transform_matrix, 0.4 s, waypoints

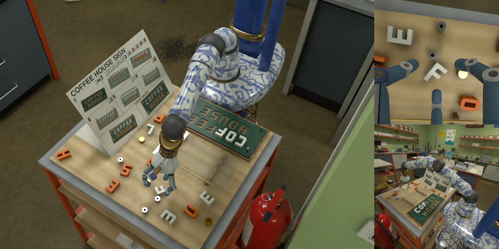R 720 119 76, 30 -4 -95, -39 -92 -9, 64, tips 0 -40 147, 35 20 146, -34 20 147. Base. Camera 1211 525 1209, -53 -32 -79, -54 84 1
matrix: 0.868 -0.393 0.303 0.720 -0.401 -0.915 -0.039 0.119 0.292 -0.088 -0.952 0.076; gripper: 0.064; thumb: 0.000 -0.040 0.147; index: 0.035 0.020 0.146; middle: -0.034 0.020 0.147
base: 0.000 0.000 0.000

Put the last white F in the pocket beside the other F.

matrix: 0.760 -0.586 0.282 0.721 -0.649 -0.708 0.277 0.129 0.037 -0.393 -0.919 0.075; gripper: 0.065; index: 0.035 0.021 0.146; middle: -0.035 0.020 0.147
